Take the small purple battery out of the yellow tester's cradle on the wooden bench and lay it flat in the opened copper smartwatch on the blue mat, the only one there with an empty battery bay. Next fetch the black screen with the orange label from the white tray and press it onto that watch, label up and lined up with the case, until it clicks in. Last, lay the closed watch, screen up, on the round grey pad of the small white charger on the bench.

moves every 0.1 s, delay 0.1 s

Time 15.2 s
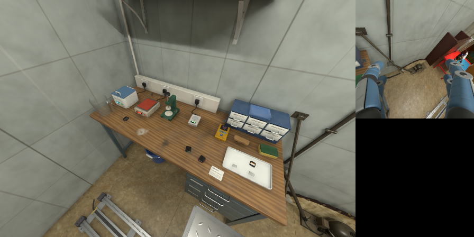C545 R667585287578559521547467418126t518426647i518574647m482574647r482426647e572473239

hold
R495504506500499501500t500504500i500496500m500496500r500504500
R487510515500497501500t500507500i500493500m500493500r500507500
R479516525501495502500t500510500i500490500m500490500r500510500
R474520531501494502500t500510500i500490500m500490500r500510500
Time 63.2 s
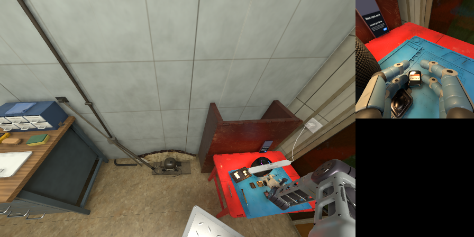C545 R679736323559557557570500428021t518481646i518518646m482522647r482477647e633605282

Rt500505497i500493496m500488495r500514495
hold
R500498500
R500495499i500499500
R501485498
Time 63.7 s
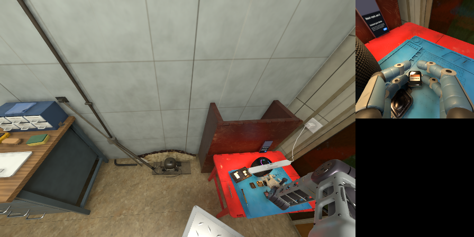C545 R678736323559557557570500428010t518486644i518512643m482522646r482478646e633605282

R502475495
R504462491
R506454487
R506448487
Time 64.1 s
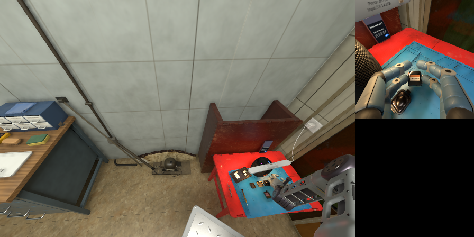C545 R679726321559557557570500428010t518486643i518512643m482522646r482478646e636595281

R506447488
R505447489
R504447491500500501500
R499446492
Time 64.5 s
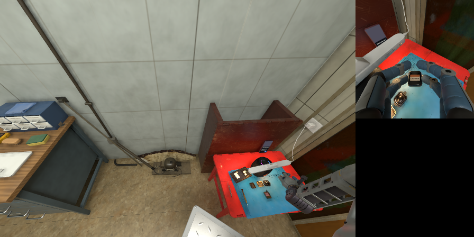C545 R682704316559557557570500428010t518486643i518512643m482522646r482478646e641573278

R494446493499501501500
R487447494498501502500
R483448495497501503500
R478450495497502503500
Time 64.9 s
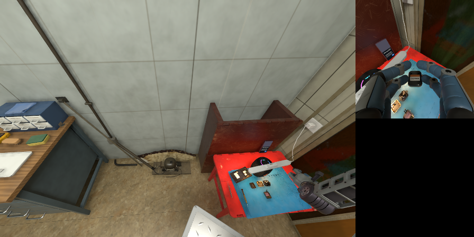C545 R679681313558559556569500428010t518486643i518512643m482522646r482478646e638549275

R476452495498502503500
R473452494498502502500
R472453494498502502500
R471454495498502502500
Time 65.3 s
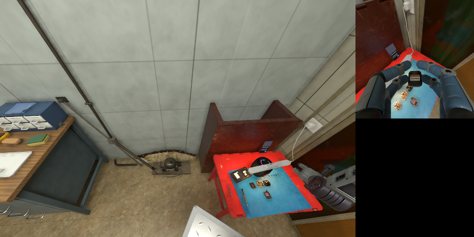C545 R669661310557563552567500426010t518486643i518512643m482522646r482478646e629526275

R472455495
R473457496499501500500
R476462496499501500500
R480470497500501500500
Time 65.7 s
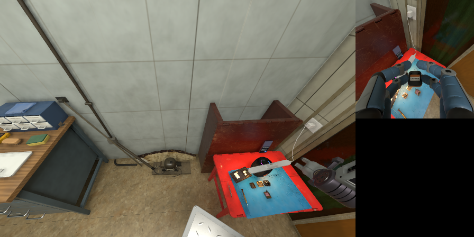C545 R658642308557565550566500424010t518486643i518512643m482522646r482478646e614506272

R485477497
R492487499
hold
hold
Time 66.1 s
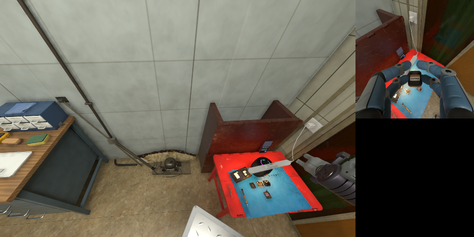C545 R651632307558565549565500424010t518486643i518512643m482522646r482478646e605497268

hold
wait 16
B499502502
B497504506
B495508511
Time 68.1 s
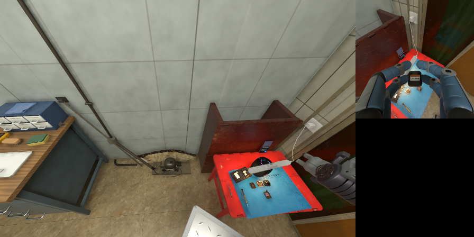C545 R651632307558565549565500424010t518486643i518512643m482522646r482478646e605497268

B493511515
B491515519
B489518524
B487522529
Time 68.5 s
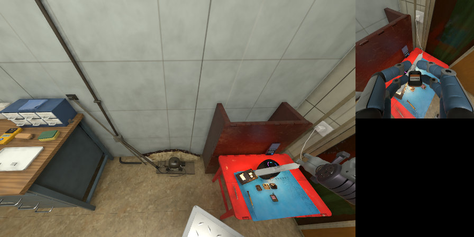C545 R651632307558565549565500424010t518486643i518512643m482522646r482478646e605497269

B485526533
B483530536
B482534540
B482539544
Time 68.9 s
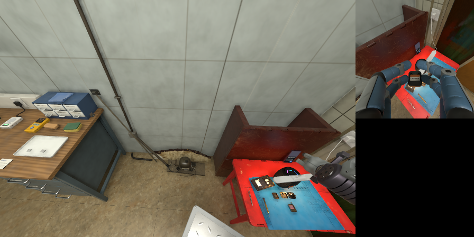C545 R651632307558565549565500424010t518486643i518512643m482522646r482478646e602497269

B481544548
B480548551
B481552554
B482556556
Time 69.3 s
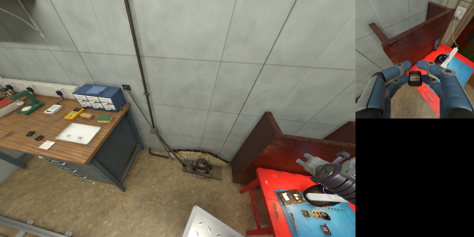C545 R651632307558565549565500424010t518486643i518512643m482522646r482478646e605497268

B483561559
B485565561
B487568563
B489571565
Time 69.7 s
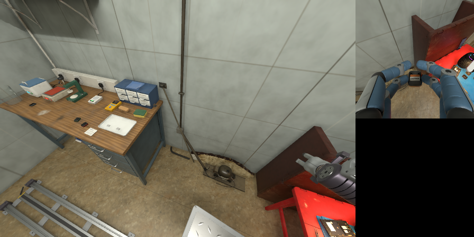C545 R651632307558565549565500424010t518486643i518512643m482522646r482478646e605497268

B493574567
B497576568
B500577568
B504578568
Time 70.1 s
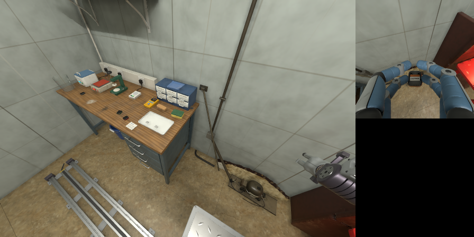C545 R651632307558565549565500424010t518486643i518512643m482522646r482478646e605497268

B508578568
B511577568
B515575568
B519573567
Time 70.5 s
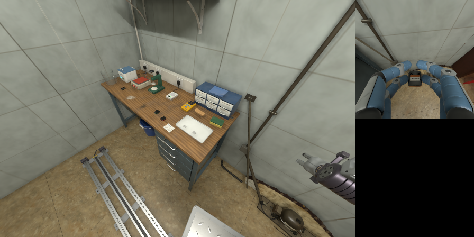C545 R651632307558565549565500424010t518486643i518512643m482522646r482478646e605497268

B522570566
B524566564
B526562563
B527558561
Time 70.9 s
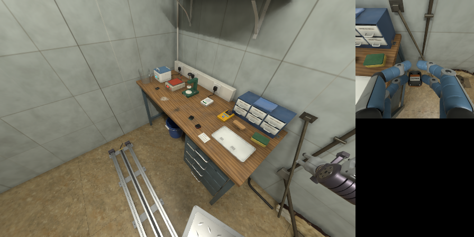C545 R651632307558565549565500424010t518486643i518512643m482522646r482478646e605497268

B528554558
B529550555
B529545553
B529540550
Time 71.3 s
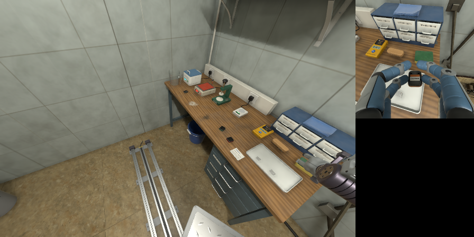C545 R651632307558565549565500424010t518486643i518512643m482522646r482478646e605497268

B527535546
B525531542
B524527539
B522523535
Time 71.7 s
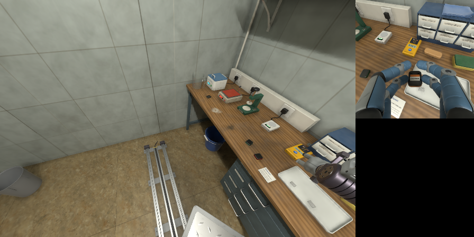C545 R651632307558565549565500424010t518486643i518512643m482522646r482478646e605497268

B519520531
B517517527
B515513522
B512510518
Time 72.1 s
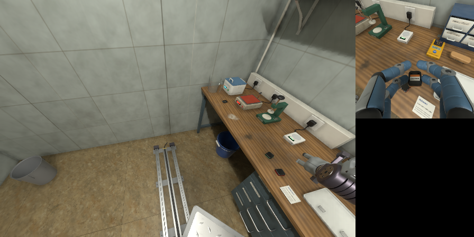C545 R651632307558565549565500424010t518486643i518512643m482522646r482478646e605497268

B508507513
B505505509
hold
hold
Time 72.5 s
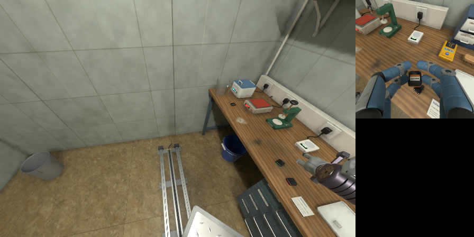C545 R651632307558565549565500424010t518486643i518512643m482522646r482478646e605497268

hold
hold
hold
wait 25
R510503508
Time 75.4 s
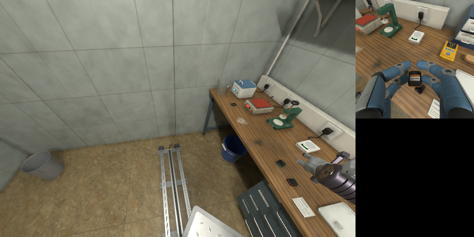C545 R651632307558565549565500424010t518486643i518512643m482522646r482478646e605497268

R522506517
R532509524501500499500
R536509528
R540511531501501499500
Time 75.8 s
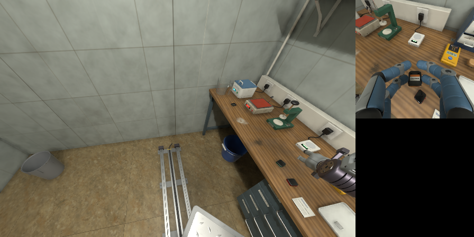C545 R659634313558565549565500424010t518486643i518512643m482522646r482478646e608500270

R541510531501501499500
R541511531501500499500
R541510531501500498500
R541511531501500498500
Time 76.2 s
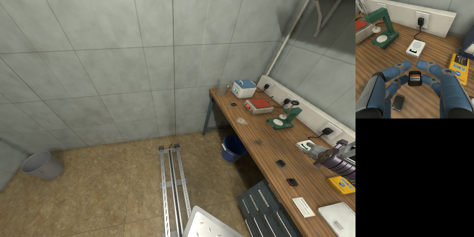C545 R676638326559563550564500423010t518486643i518512643m482522646r482478646e615509275

R540511531502500498500
R541511531
R541511531502500498500
R540510531502500498500
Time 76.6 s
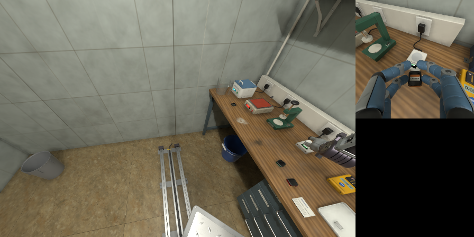C545 R693643339561561551564500424010t518486643i518512643m482522646r482478646e621521280

R538510529502501498500
R533508525502501497500
R527507520
R520505515501500498500
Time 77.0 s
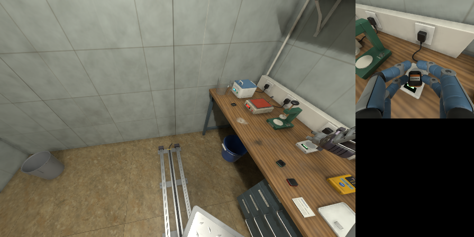C545 R709647351563558552564500423010t518486643i518512643m482522646r482478646e626534284

R514504511
R507502506501500499500
hold
hold
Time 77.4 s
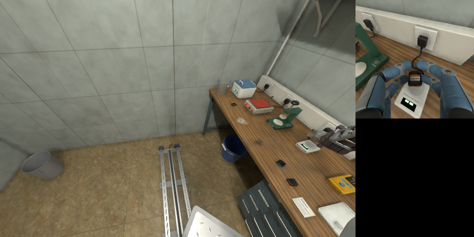C545 R716649356564556553564500423010t518486643i518512643m482522646r482478646e628540285

hold
hold
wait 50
R499510498
R498520495
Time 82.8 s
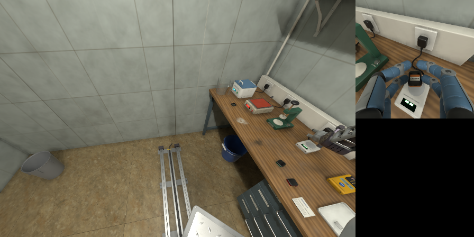C545 R716649356564556553564500423010t518486643i518512643m482522646r482478646e628540285

R498524495
R499519497
R500515499
R500509500
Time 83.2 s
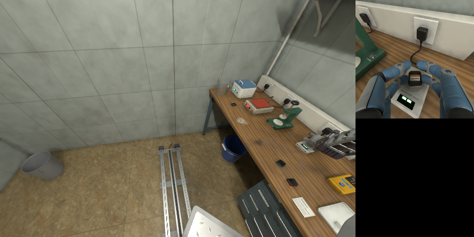C545 R715657354564556553564500423010t518486643i518512643m482522646r482478646e630546286

R500506500
R499504500
hold
R500502500
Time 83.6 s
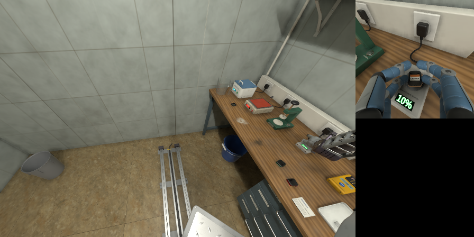C545 R715660354564556553564500423010t518486643i518512643m482522646r482478646e631548286

hold
hold
hold
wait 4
R500500500
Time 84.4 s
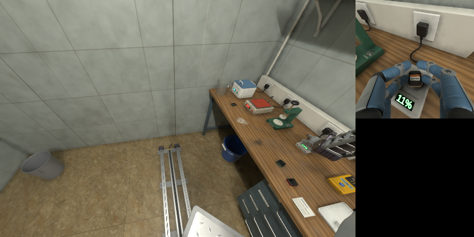C545 R715660354564556553564500423010t518486643i518512643m482522646r482478646e631548286

hold
hold
hold
hold
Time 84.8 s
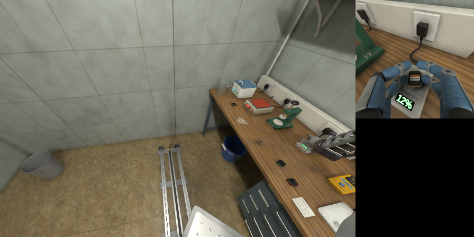C545 R715660354564556553564500423010t518486643i518512643m482522646r482478646e631548286

Rt500498501i500502501m500491497r500510497
Rt500491502i500509502m500499499r500502498
Rt500485503i500517503m500507500r500493500
Rt500485503i500517503m500509501r500491501
Rt500491501m500509501r500490501
